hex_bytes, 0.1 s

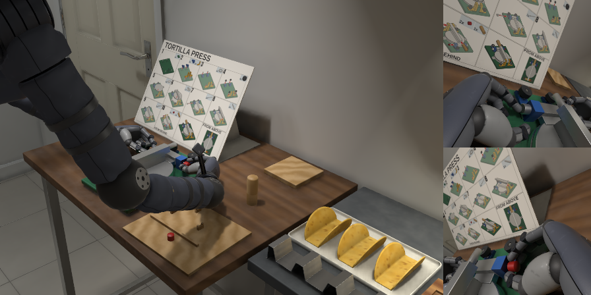R -90 656 1178, -68 28 68, 70 0 71, 16, tips 15 29 124, 23 57 124, 6 62 125, -10 42 57, -22 42 51. L -212 658 1274, 69 31 -66, -69 0 -72, 9, tips 16 -29 124, 15 -64 125, 7 -43 74, -10 -40 66, -21 -39 60. Base. Camera 699, 0 46 89, 100 0 0

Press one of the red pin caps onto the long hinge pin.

7FC7FC7EE800800800D058008008008008008008008008008027FC7F1800800800800800800800800800E68800800800800800800800800800800800800800800800800800800
